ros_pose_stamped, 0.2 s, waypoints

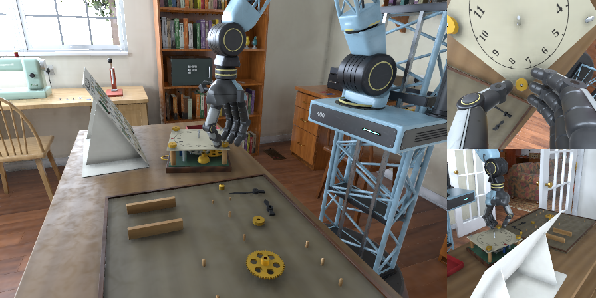R 547 -51 103, 0 0 -100, -95 -31 0, 30, tips 0 -28 176, 30 25 178, 0 25 178, -30 24 178. Base. Camera 912 663 396, -42 -83 -38, -89 45 2
pose: {position: {x: 0.5467, y: -0.0510, z: 0.1028}, orientation: {x: 0.811, y: -0.585, z: -0.001, w: 0.002}}
gripper: {position: 0.0299}
thumb: {thumb_x: 0.0000, thumb_y: -0.0283, thumb_z: 0.1756}
index: {index_x: 0.0303, index_y: 0.0252, index_z: 0.1782}
middle: {middle_x: 0.0000, middle_y: 0.0249, middle_z: 0.1782}
ring: {ring_x: -0.0303, ring_y: 0.0244, ring_z: 0.1781}
base: {forward: 0.0000, left: 0.0000, turn_left: 0.000}

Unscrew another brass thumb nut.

pose: {position: {x: 0.5464, y: -0.0513, z: 0.0993}, orientation: {x: 0.816, y: -0.578, z: 0.000, w: 0.002}}
gripper: {position: 0.0142}
thumb: {thumb_x: 0.0000, thumb_y: -0.0183, thumb_z: 0.1756}
index: {index_x: 0.0303, index_y: 0.0202, index_z: 0.1782}
middle: {middle_x: 0.0000, middle_y: 0.0199, middle_z: 0.1782}
ring: {ring_x: -0.0303, ring_y: 0.0194, ring_z: 0.1781}
